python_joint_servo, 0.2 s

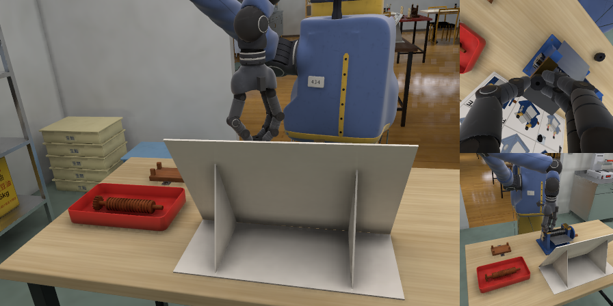R joints 130 19 -118 96 -73 35 25, 772 -43 171, 1 0 -100, -75 67 0, 19, tips 0 -21 176, 15 19 178, -15 20 177. Torso joints 448. Camera 1589 312 492, -82 -43 -38, -44 89 -7
arm.servo_j([2.274, 0.331, -2.053, 1.677, -1.275, 0.619, 0.436])
arm.gripper.move(0.019)
arm.move_thumb(0.000, -0.021, 0.176)
arm.move_index(0.015, 0.019, 0.178)
arm.move_middle(-0.015, 0.020, 0.177)
torso.move(0.448)

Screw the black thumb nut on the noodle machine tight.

arm.servo_j([2.244, 0.346, -2.007, 1.669, -1.321, 0.600, 0.847])
arm.gripper.move(0.004)
arm.move_thumb(0.000, -0.006, 0.170)
arm.move_index(0.015, 0.008, 0.174)
arm.move_middle(-0.015, 0.009, 0.173)
